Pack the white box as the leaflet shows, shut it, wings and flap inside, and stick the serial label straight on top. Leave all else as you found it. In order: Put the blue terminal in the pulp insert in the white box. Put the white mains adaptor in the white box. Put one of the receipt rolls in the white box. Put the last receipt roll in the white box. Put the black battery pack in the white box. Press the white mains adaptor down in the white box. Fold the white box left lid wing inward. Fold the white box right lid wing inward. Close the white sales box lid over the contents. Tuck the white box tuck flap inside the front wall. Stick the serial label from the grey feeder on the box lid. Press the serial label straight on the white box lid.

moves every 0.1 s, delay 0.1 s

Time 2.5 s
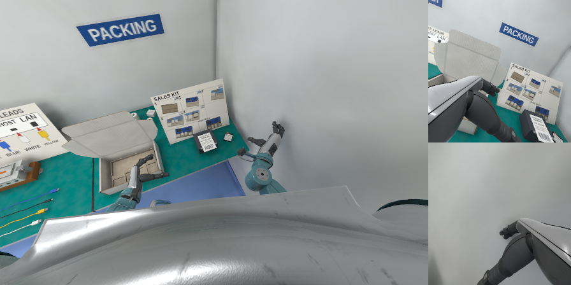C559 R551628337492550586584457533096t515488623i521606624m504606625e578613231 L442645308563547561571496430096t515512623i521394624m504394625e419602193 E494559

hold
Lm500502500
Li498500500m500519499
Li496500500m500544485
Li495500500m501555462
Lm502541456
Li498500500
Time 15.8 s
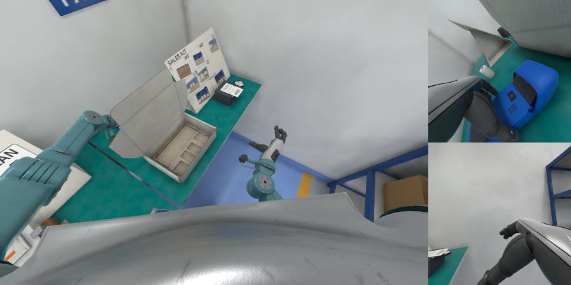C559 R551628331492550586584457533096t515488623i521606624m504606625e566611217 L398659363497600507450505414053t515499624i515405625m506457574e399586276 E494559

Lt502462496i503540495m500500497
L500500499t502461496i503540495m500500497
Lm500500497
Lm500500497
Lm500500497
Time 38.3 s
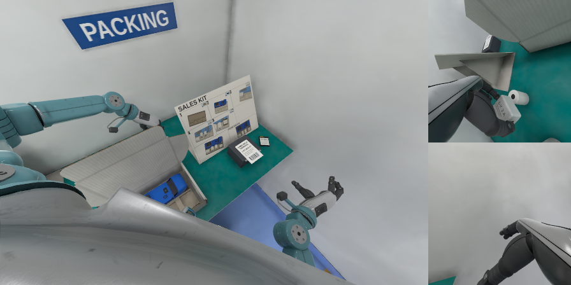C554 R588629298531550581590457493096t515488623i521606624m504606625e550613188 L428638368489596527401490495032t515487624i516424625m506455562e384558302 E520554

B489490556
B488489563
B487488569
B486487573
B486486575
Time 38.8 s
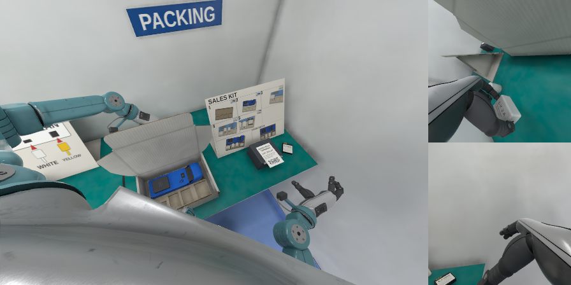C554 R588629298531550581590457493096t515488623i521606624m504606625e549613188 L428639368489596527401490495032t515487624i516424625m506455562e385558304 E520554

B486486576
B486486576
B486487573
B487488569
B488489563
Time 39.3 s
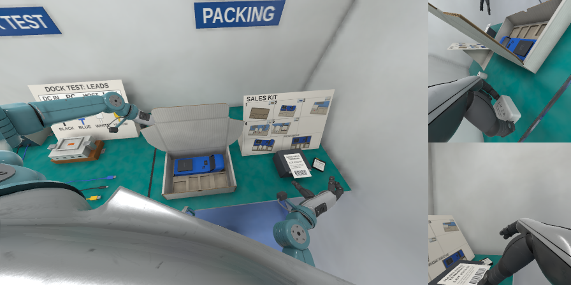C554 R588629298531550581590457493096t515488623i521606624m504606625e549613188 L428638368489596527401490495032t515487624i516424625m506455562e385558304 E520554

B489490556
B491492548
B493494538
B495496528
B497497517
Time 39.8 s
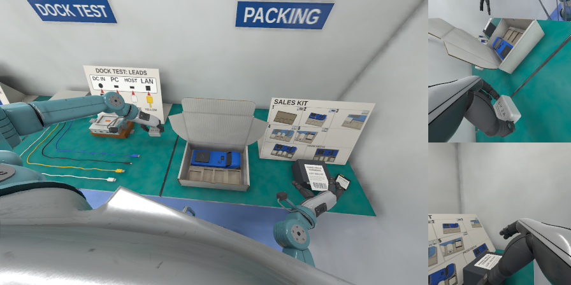C554 R588629298531550581590457493096t515488623i521606624m504606625e550613189 L428638368489596527401490495032t515487624i516424625m506455562e384558301 E520554

hold
hold
hold
hold
hold
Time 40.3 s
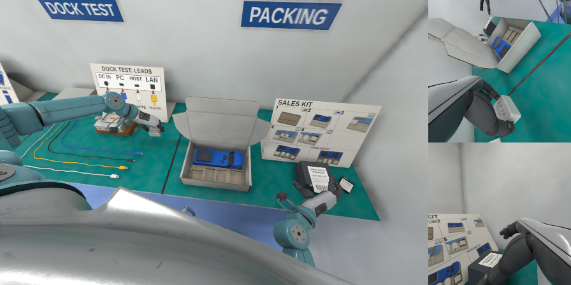C554 R588629298531550581590457493096t515488623i521606624m504606625e550613189 L428639368489596527401490495032t515487624i516424625m506455562e383558300 E520554

L503499497
L515499484501503499500
L528499470501505499500
L535498463501506499500
L538498463501505499500
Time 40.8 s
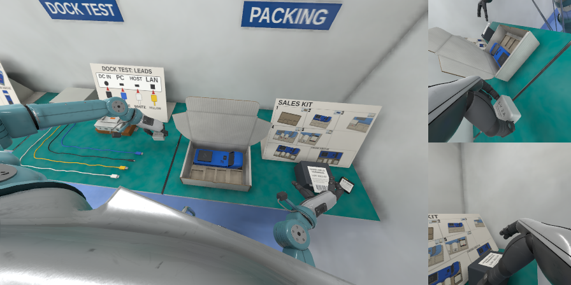C554 R588629298531550581590457493096t515488623i521606624m504606625e550613189 L439638358491595529400491501032t515487624i516424625m506455562e381556297 E520554

L540497466500504499500
L542494468500504499500
L542491470499503499500
L542489471499502499500
L543490472498502499500
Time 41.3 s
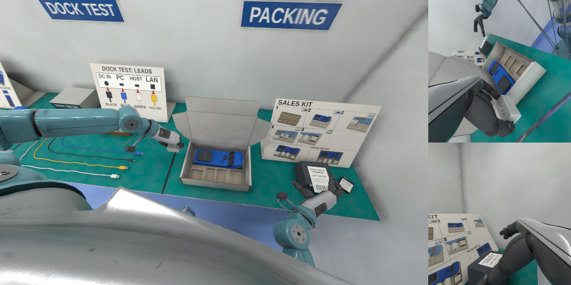C554 R588629298531550581590457493096t515488623i521606624m504606625e550613189 L458635342494596529401492507032t515487624i516424625m506455562e381557298 E520554

L543494471
L539506471499501500500t502486499
L533520471499501500500e519526510
L523533473
L513540478499500500500
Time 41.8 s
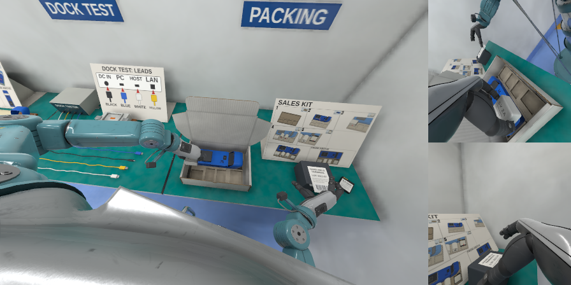C554 R588629298531550581590457493096t515488623i521606624m504606625e550613189 L479641325495596527401492510032t516487625i516424625m506455562e391571303 E520554

L505540484
L501533490
L500519495
hold
L500500500
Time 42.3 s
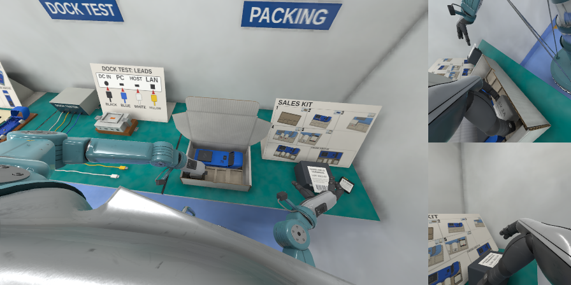C554 R588629298531550581590457493096t515488623i521606624m504606625e550613189 L481655320495596526401492509032t516487625i516424625m506455562e394579301 E520554

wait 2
L499502501502502498500
L498505502503503497500
L498506501
L499505500
L500505500501500500500
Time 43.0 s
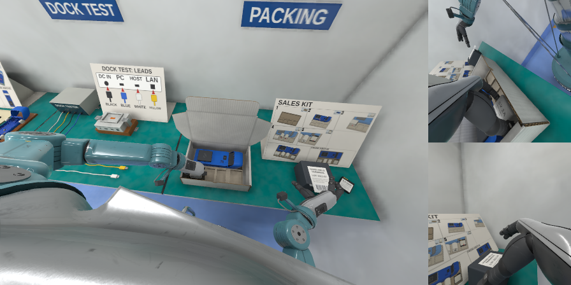C554 R588629298531550581590457493096t515488623i521606624m504606625e550613189 L480656320498596529401495512032t516487625i516424625m506455562e393579300 E520554

L500505500
L500504500
hold
hold
Lt500486498
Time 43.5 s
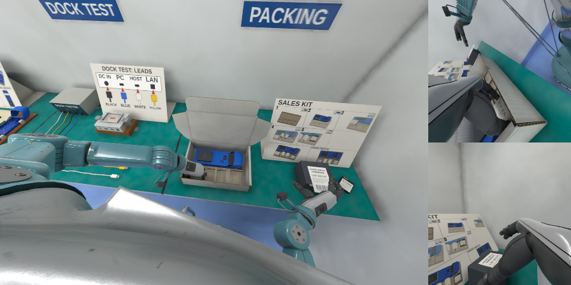C554 R588629298531550581590457493096t515488623i521606624m504606625e550613189 L480659320498595530401494512032t516487625i516424625m506455562e394580300 E520554

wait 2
Lt500493499i500507499
Lt501500500i500501500
Lt500501500i500499500
Lt500501500i500498500
Lt500502500i500498500
Lt500503500i500497500
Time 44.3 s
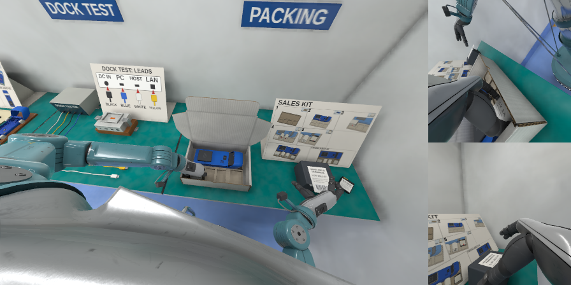C554 R588629298531550581590457493096t515488623i521606624m504606625e550613189 L480659320498595530401494512035t516489624i515422625m506455562e394580300 E520554

Lt499504500i500494500m500501504
Lm500501506
Lm500499507
Lt499503500m500500506
Lm500500505
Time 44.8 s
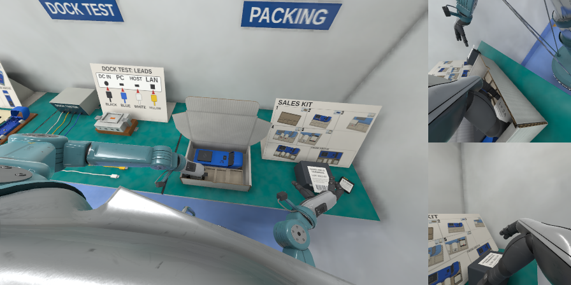C554 R588629298531550581590457493096t515488623i521606624m504606625e550613189 L480658320498595530401495512040t516491625i515416625m506456568e394580300 E520554

Lt499503500m500501504
hold
Lt498503499
Lm500500501
L501491501499499499500
L503477502499498498500
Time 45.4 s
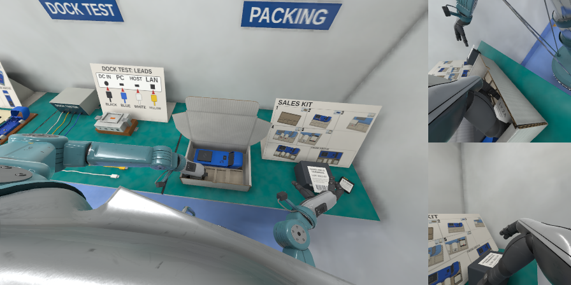C554 R588629298531550581590457493096t515488623i521606624m504606625e550613189 L480659320498595530401494512040t515491624i515416625m506456574e394580300 E520554

L502466504497495496500
L498463508495491492500t500499500
L492467513494487489500t501497500
L484475515494486488500
L476483515495486487500
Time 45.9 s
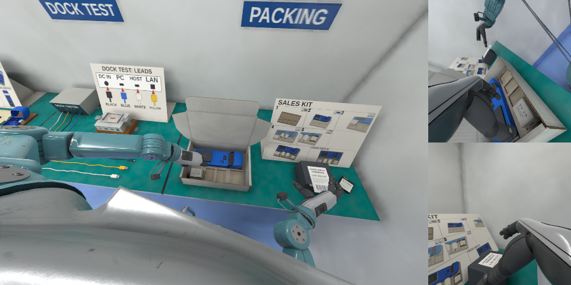C554 R588629298531550581590457493096t515488623i521606624m504606625e550613189 L480643324505597524400506498042t514493624i515416625m506456574e388571299 E520554

L470490516496486487500
L464498517496486488500
L458505519496486488500
L455509519496486488500
L456510520496486488500
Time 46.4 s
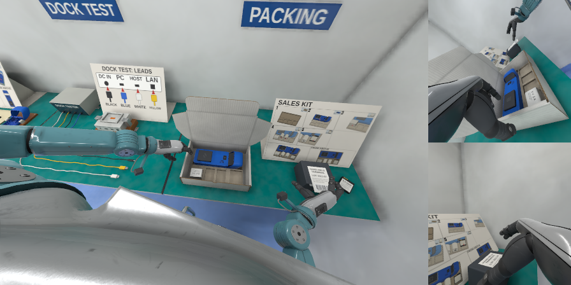C554 R588629298531550581590457493096t515488623i521606624m504606625e550613189 L463639333522596519408527471041t515491624i515416625m506456574e378557292 E520554

L461510518495486488500
L465509517494486488500
L469508517494487488500
L473507517494487488500
L476507516494487488500
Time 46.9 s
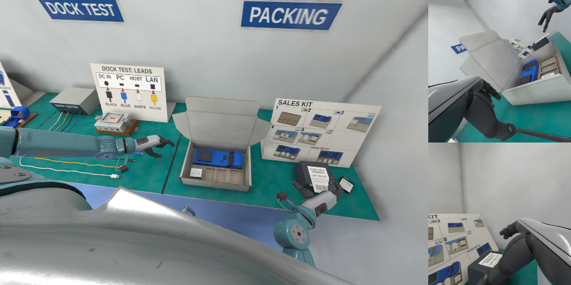C554 R588629298531550581590457493096t515488623i521606624m504606625e550613189 L444643342539590517427542446041t515491624i515416625m506456574e377555291 E520554

L478506516494487488500
L481505515493487488500
L482504515493487487500
L484504514493487487500
L485504514492488488500e506509506
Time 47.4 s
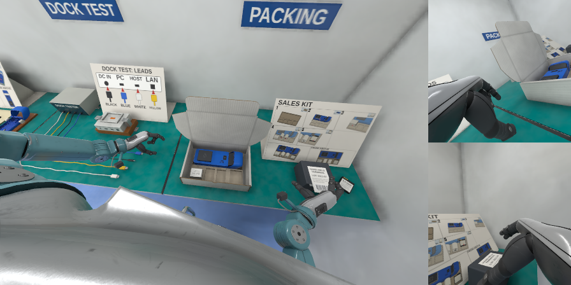C554 R588629298531550581590457493096t515488623i521606624m504606625e550613189 L433645351555581517453548426041t515491624i515416625m506456574e378560292 E520554

L487504514492488488500
L488502515493487488500
L489504512492487488500
L490503513492488488500
L493502510494491490500
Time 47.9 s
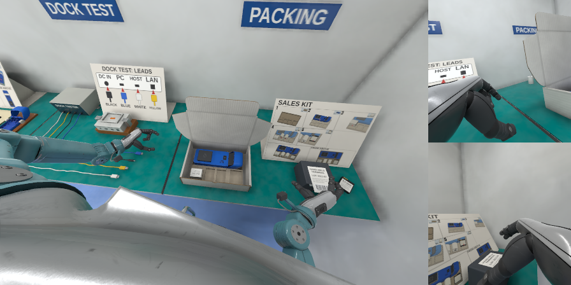C554 R588629298531550581590457493096t515488623i521606624m504606625e550613189 L426647358569570520483543411041t515491624i515416625m506456574e381565294 E520554

L496501505
L499500501500498499500
L500500500
hold
B501501497
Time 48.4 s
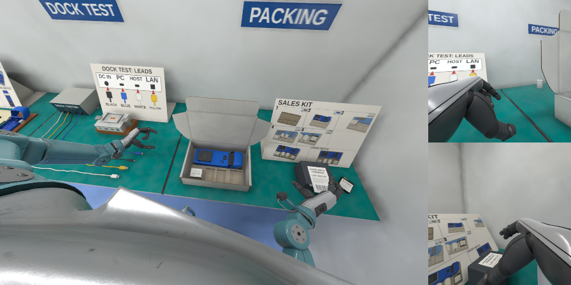C554 R588629298531550581590457493096t515488623i521606624m504606625e550613189 L425647361573564523494539408041t515491624i515416625m506456574e382567294 E520554

B502504488
B503508477
B504512465
B506515454
B508518444
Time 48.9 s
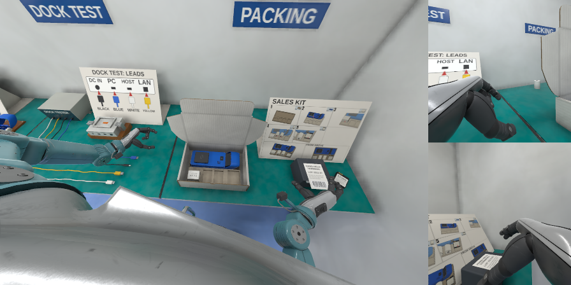C554 R588629298531550581590457493096t515488623i521606624m504606625e550613189 L424647361573565523494539408041t515491624i515416625m506456574e382567294 E520554

B509521436
B509523431
B510524427
B511524425
B511524426
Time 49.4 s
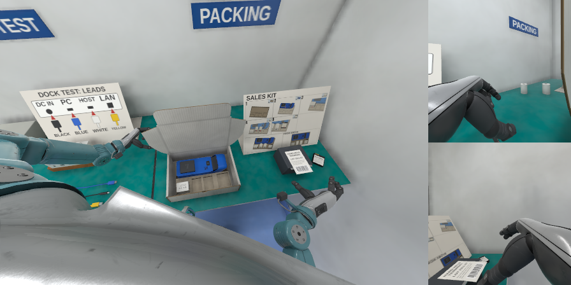C554 R588629298531550581590457493096t515488623i521606624m504606625e551613189 L425647361573564523494539408041t515491624i515416625m506456574e383567294 E520554

B510524428
B509522432
B508520439
B507517447
B506514456
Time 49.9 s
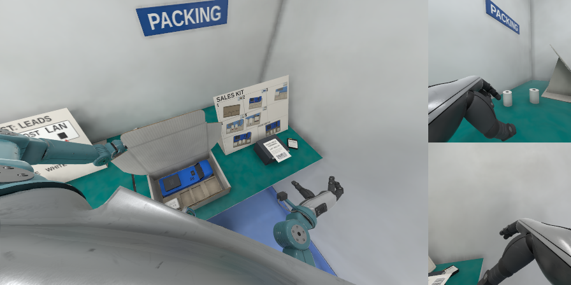C554 R588629298531550581590457493096t515488623i521606624m504606625e551613189 L425647361573564523494539408041t515491624i515416625m506456574e383567294 E520554

B505511467
B503507480
B501503492
hold
hold
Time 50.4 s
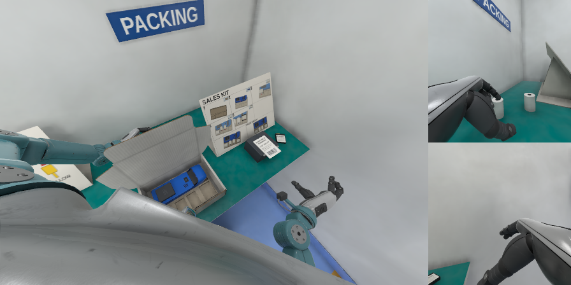C554 R588629298531550581590457493096t515488623i521606624m504606625e551613189 L425648361573565523494539408041t515491624i515416625m506456574e382567294 E520554

hold
hold
L496501505497495495500
L493503510494490490500
L493504512493489488500
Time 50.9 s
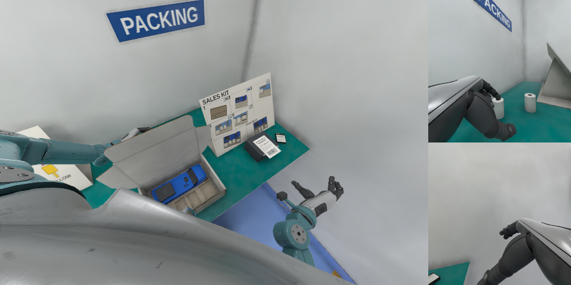C554 R588629298531550581590457493096t515488623i521606624m504606625e550613189 L423648363575562525501536407041t515491624i515416625m506456574e383569294 E520554

L493505513492489488500
L493505513492488488500
L495506512493488488500
L496507512493488488500
L498509512493488489500
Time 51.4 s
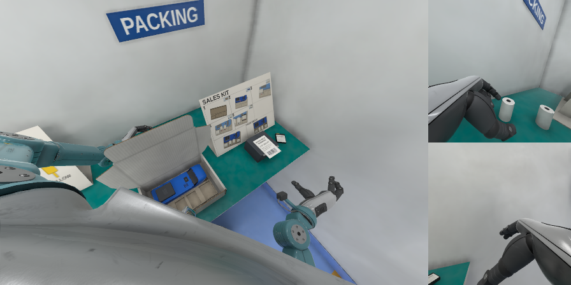C554 R588629298531550581590457493096t515488623i521606624m504606625e550613189 L421649369581549532525522406041t515491624i515416625m506456574e386573295 E520554

L501513512493488489500
L505515511493488489500
L504510507496492493500
L501504502
hold
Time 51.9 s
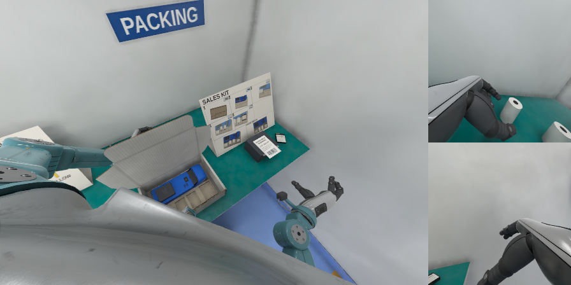C554 R588629298531550581590457493096t515488623i521606624m504606625e550613189 L421655375582538543545504411041t515491624i515416625m506456574e391580296 E520554

hold
hold
L505503506t500497500i500503500
L510505511t500496500
L513506513t500492500i500508500m500500498
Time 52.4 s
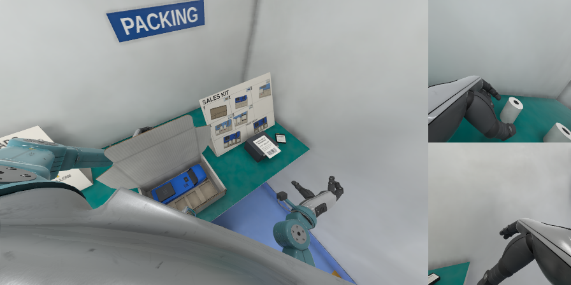C554 R588629298531550581590457493096t515488623i521606624m504606625e550613189 L423656378582538544546504411037t515489624i515418625m506456574e393582297 E520554

L512506513t500499500i500501500m501500500
L512507513499500500500m500500501
L511506512t500502500m500500501
L507504507500500501500
hold
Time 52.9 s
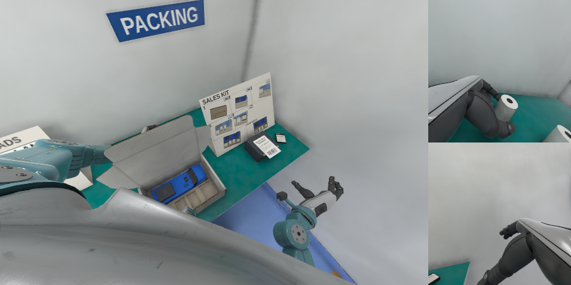C554 R588629298531550581590457493096t515488623i521606624m504606625e550613189 L429659383582538543545503411035t515488624i515419625m506456574e399586300 E520554

L500500500
hold
Lt500496500i500503500
Lt500494500i500505500
Li500505500
Lt500496500i500505500
Lt500497500i500505500
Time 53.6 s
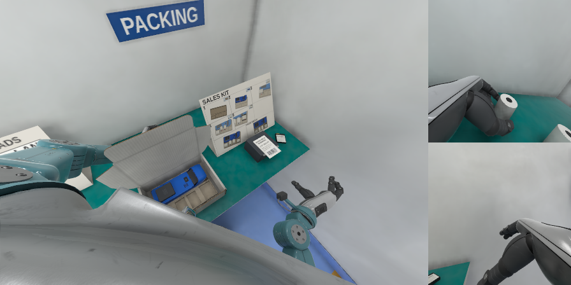C554 R588629298531550581590457493096t515488623i521606624m504606625e550613189 L429659383581539543545504411028t515483624i515423625m506456574e400587300 E520554

Lt500497500i500505500
Lt500497500i500505500
Lt500497500i499500500
Lt500498500i500503499
Lt501493499i501508498m500500497
Lt501488498i502514497
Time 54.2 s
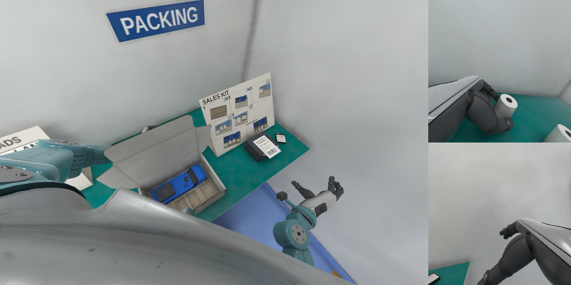C554 R588629298531550581590457493096t515488623i521606624m504606625e550613189 L429659383582539543545504411023t515480624i515428625m506456574e400587300 E520554

Lm500500497
Lt500487498m500500497
Lm500500497
Lm500500497
Lm500500497
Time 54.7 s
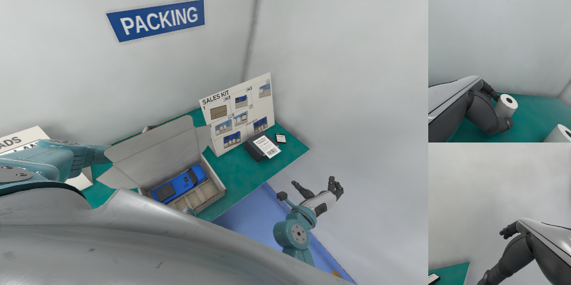C554 R588629298531550581590457493096t515488623i521606624m504606625e550613189 L429659383582539543545504411022t515479624i516430625m506456569e400587300 E520554

hold
L500498500t501487497m500500497
L499487499501502501500
L497475497502504504500m500500497
L496470492504508507500
L496472487505512510500
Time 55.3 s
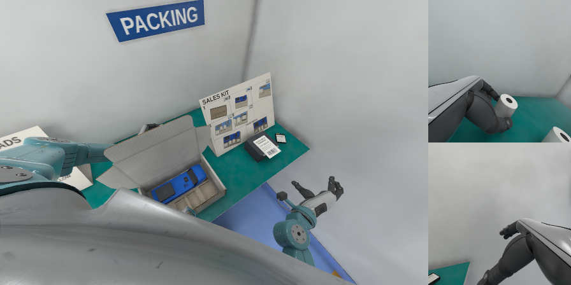C554 R588629298531550581590457493096t515488623i521606624m504606625e550613189 L429654383582540542543506410021t515479624i516429625m506456565e395582299 E520554

L498475485506513511500m500499499e481472498
L500478484507513511500
L501482483507514511500
L502485481506514511500
L504486481506514511500
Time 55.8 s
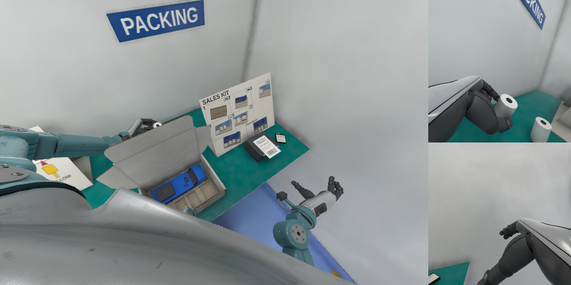C554 R588629298531550581590457493096t515488623i521606624m504606625e550613189 L428642374580553528519523405022t515479624i516429625m506455563e385568297 E520554

L505487481506514511500
L505489481506514510500
L505491482505513509500
L503494488503508506500
hold
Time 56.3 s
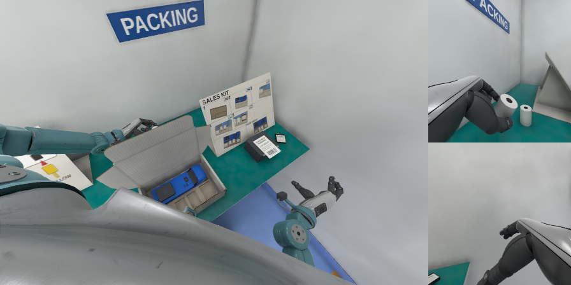C554 R588629298531550581590457493096t515488623i521606624m504606625e550613189 L430636364574566516489535407022t515479624i516429625m506455563e379559294 E520554

hold
hold
B499499503
B498497513
B496495526
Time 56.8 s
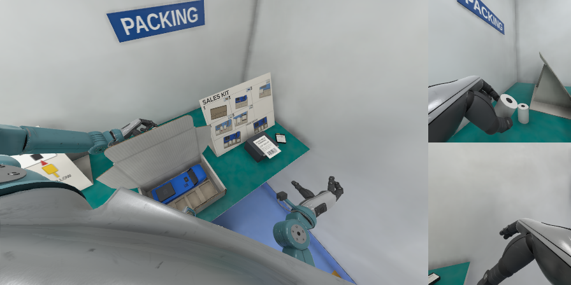C554 R588629298531551581590457493096t515488623i521606624m504606625e551613189 L430636362573567515486535407022t515479624i516429625m506455563e378558292 E520554

B495492539
B493490550
B491488559
B490487566
B490485571
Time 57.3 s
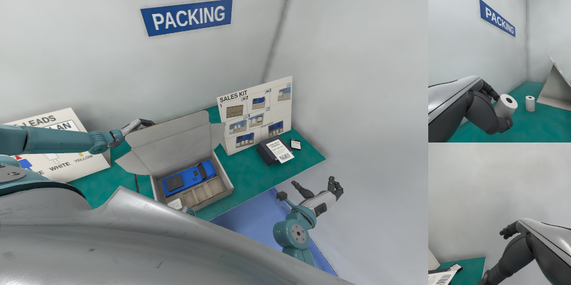C554 R588629298531550581590457493096t515488623i521606624m504606625e550613189 L430636363573567515486535407022t515479624i516429625m506455563e379558293 E520554

B490485573
B490485572
B491486568
B492487562
B493489554
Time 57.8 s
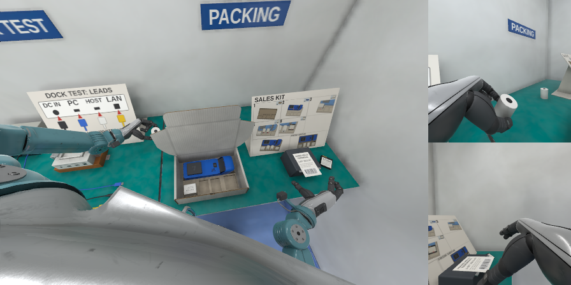C554 R588629298531550581590457493096t515488623i521606624m504606625e550613189 L430636363573567515486535407022t515479624i516429625m506455563e379558293 E520554

B494491544
B495494532
Lt502487498 B497497519
hold
hold
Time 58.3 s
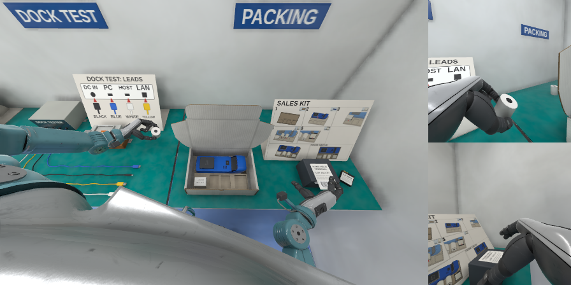C554 R588629298531550581590457493096t515488623i521606624m504606625e550613189 L430636363573567515486535407022t515479624i516429625m506455563e379558293 E520554

hold
hold
hold
hold
L503497491503506505500
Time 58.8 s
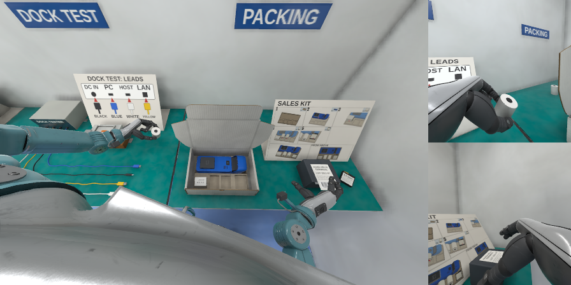C554 R588629298531550581590457493096t515488623i521606624m504606625e550613189 L430636363573567515486535407022t515479624i516429625m506455563e379558293 E520554

L506494482505512509500
L508492478506514511500
L510493478506514511500
L512494479506514511500
L514494479506513511500
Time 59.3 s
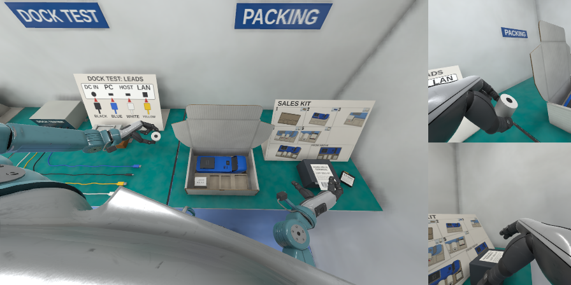C554 R588629298531550581590457493096t515488623i521606624m504606625e550613189 L433633354564577508464539415022t516479624i516429625m506455563e376552290 E520554

L516494478507513511500
L518494478507514512500
L522495479506514512500
L525496479506513511500
L527497479507512511500
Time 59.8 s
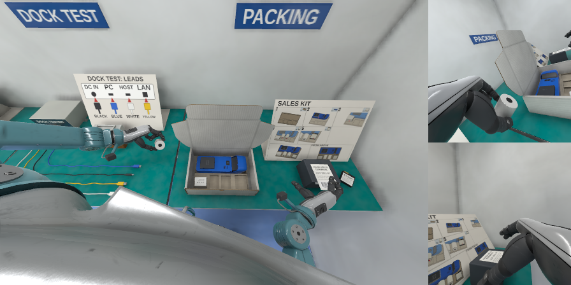C554 R588629298531550581590457493096t515488623i521606624m504606625e550613189 L443631341545589504434537435022t516479624i516429625m506455563e374546287 E520554

L530497479508512512500
L532498481507511511500
L532499483506510509500
L535501483506510510500
L543501481507510511500
